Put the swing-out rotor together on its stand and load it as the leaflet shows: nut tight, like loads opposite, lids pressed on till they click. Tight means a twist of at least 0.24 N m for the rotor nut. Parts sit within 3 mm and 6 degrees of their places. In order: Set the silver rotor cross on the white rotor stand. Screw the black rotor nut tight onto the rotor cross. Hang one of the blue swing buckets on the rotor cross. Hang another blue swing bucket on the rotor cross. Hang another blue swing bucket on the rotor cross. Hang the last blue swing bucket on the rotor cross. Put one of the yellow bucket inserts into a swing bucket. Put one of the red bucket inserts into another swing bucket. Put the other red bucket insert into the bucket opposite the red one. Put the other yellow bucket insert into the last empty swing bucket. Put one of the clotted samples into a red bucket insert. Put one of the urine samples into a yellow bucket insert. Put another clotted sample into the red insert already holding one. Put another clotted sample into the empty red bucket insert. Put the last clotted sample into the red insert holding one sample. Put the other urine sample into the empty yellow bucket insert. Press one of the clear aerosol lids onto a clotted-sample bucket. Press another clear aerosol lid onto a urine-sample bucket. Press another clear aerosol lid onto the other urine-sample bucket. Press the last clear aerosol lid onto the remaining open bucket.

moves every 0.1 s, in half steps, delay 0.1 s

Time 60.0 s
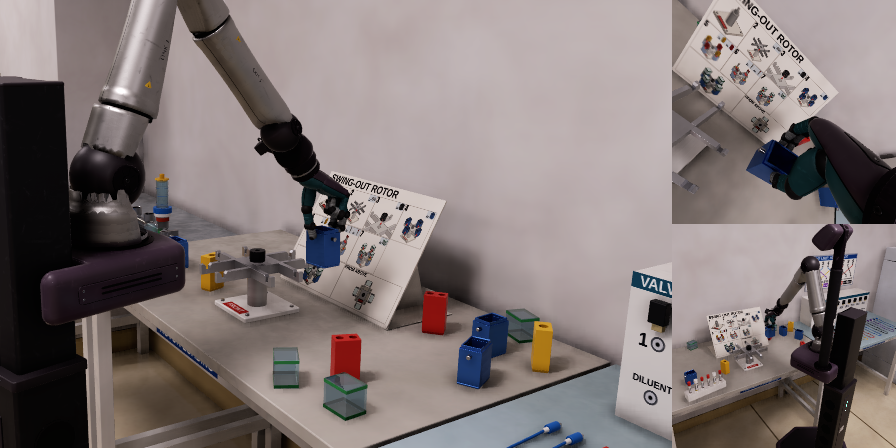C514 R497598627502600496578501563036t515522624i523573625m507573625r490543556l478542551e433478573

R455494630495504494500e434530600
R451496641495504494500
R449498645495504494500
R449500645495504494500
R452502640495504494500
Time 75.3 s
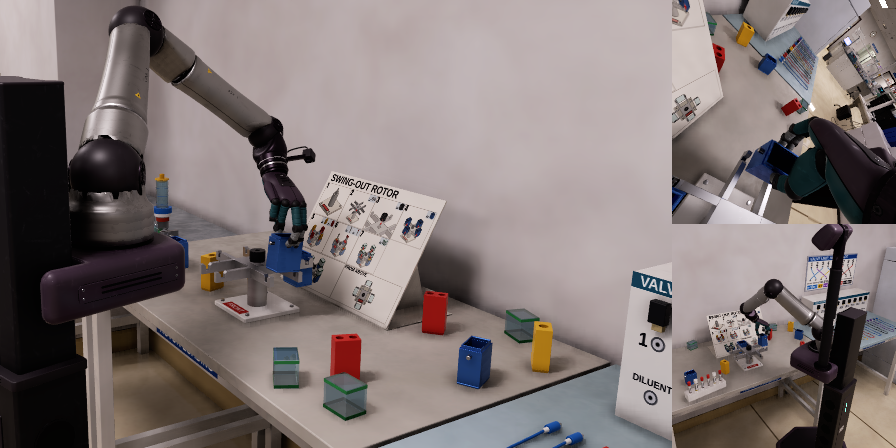C514 R479606637489599492555500417036t515521624i524572625m507572625r490543556l478541551e408504618

R504508499
R500512497503500498500
R495518494507500492500
R489532489510500484500
R487548487514500482500
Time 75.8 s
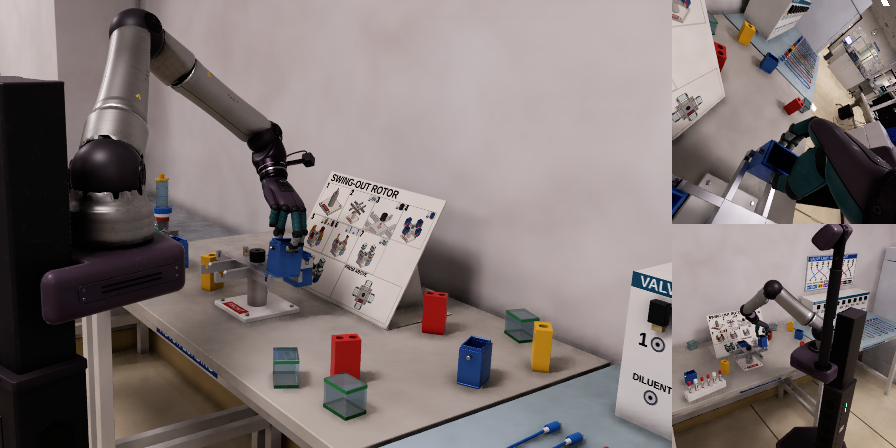C514 R479609637491599494555500417036t515521624i524572625m507572625r490543556l478541551e408505619

R489562489510500484500
R494568492
R496560495
R499548496
R500530497
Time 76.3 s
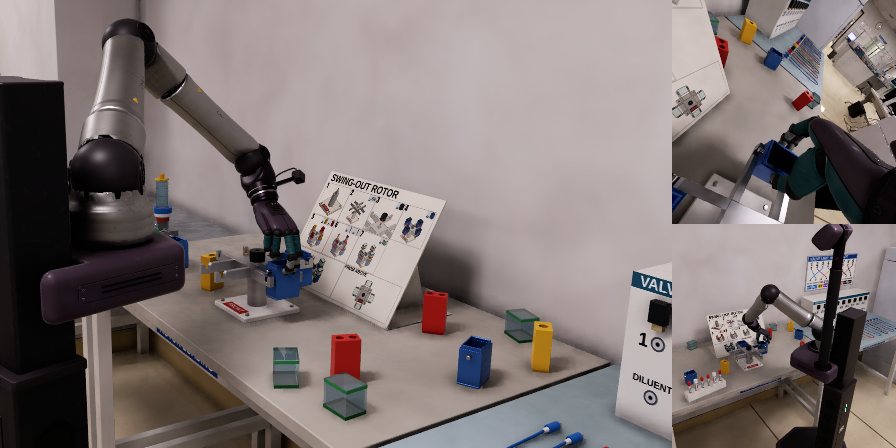C514 R477621636499600499555500417036t515521624i524572625m507572625r490543556l478541551e404510622

R500516497
Rt504530491
R500502497
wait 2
Rt503522495i499489498m499490497
R500498497t501508499i500496499m500496499
R500496497t500499500i500501500m500501500
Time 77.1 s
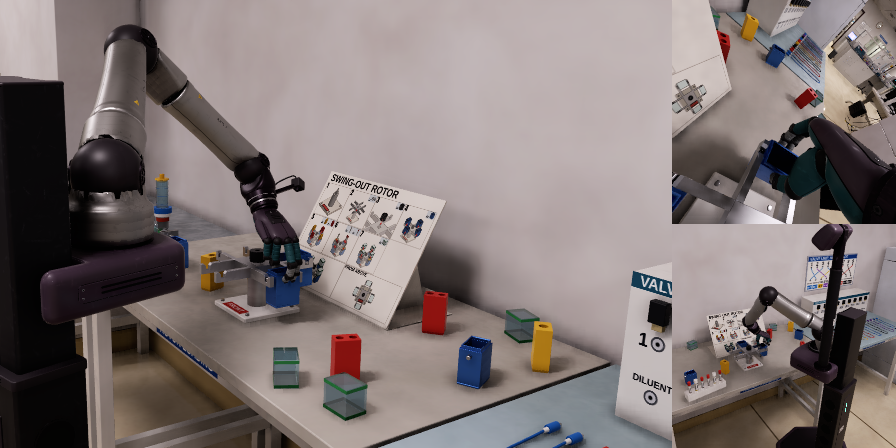C514 R477624636499600499555500417036t515521624i524572625m507572625r490543556l478541551e404512624

R500494497t500497500i500503500m500503500
R500490497t500496500i500505500m500505500
R500482497t500485500i499516500m500516500r500500503l500500503
R503462495t500487500i500513500m500513500r500499504l500499503
R511442489t500492500i500508500m499508500r500498507l501498506
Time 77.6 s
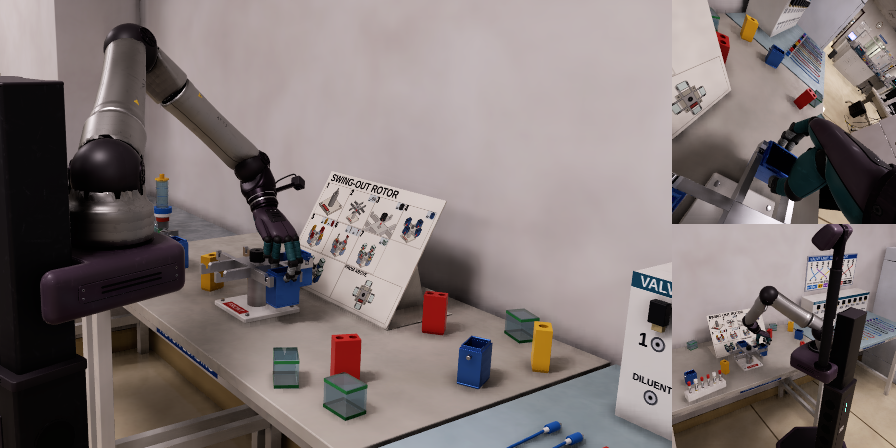C514 R478623636499600499555500417051t515513625i524579626m507580625r490543557l478541551e404512623

R532434472500496500500t500499500i500501500r500499504l500499504
R554438455500492500500r500501503l500500503
R580454437500488500500r500500502l500500502
R599468422500486500500
R611480415502484499500e566478481
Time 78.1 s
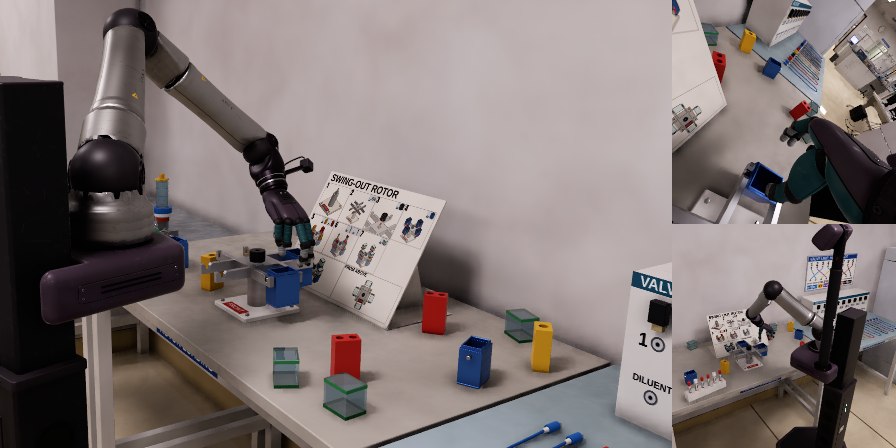C514 R484612631499600499558500419067t515506625i524587626m506588625r490542563l478540558e406504618

R616486411502484499500r500499501l500500501
R615492410502482499500r500499501
R616494408500482500500r500499501
R616496408500482500500r500500501l501499501
R616498408500482497500
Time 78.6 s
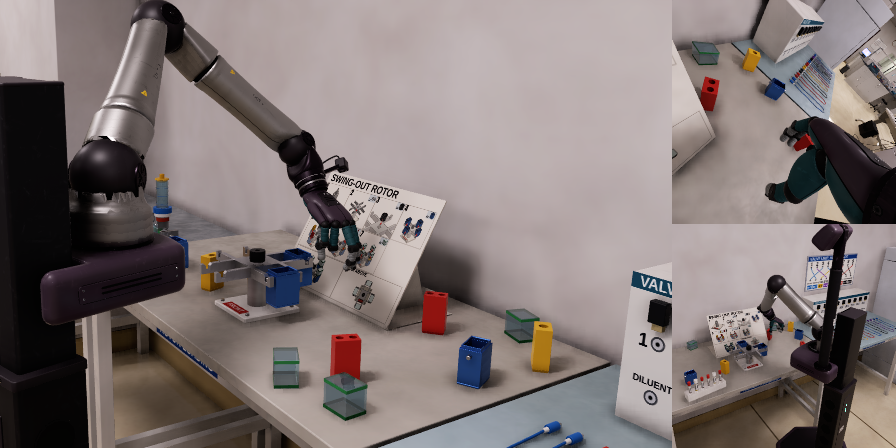C514 R507609614499600500567500426067t515506625i524587626m506588625r490540565l478540559e421501615

R616498408500482497500
R616500408500484497500
R618500407502484499500
R618500407502484499500
R616502408502482499500
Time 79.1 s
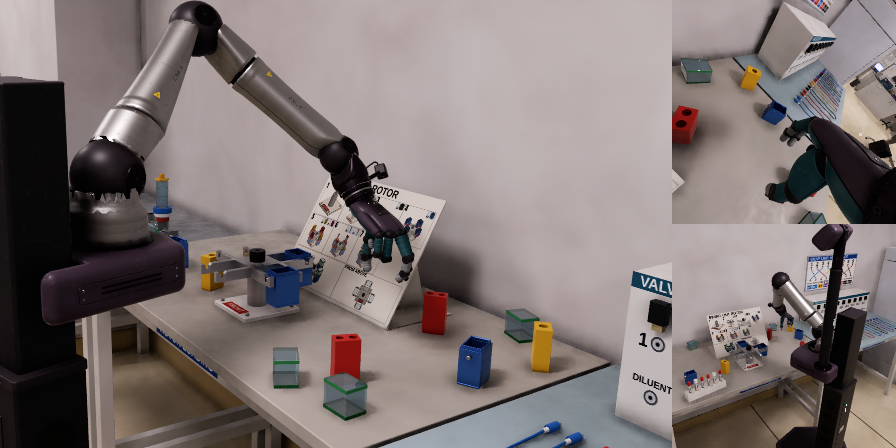C514 R530609597499600500575500434067t515506625i524587626m506588625r490540566l479539560e439501610

R616504408500482497500
R616508408500482497500
R613514411500484497500
R605524417502486499500
R593534427502486499500
